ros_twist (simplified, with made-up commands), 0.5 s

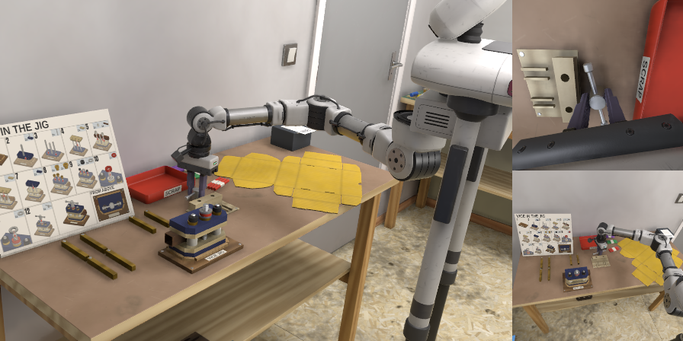R 818 99 848, 0 0 -100, 100 7 0, 26. Base. Camera -56 1377 1547, 44 -82 -37, -86 -50 9

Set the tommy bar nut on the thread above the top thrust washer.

twist: {linear: {x: -0.002, y: 0.005, z: 0.050}, angular: {x: 0.00, y: 0.00, z: 0.04}}
gripper: {position: 0.000}
cmd_vel: {linear: {x: 0.000, y: 0.000}, angular: {z: 0.000}}
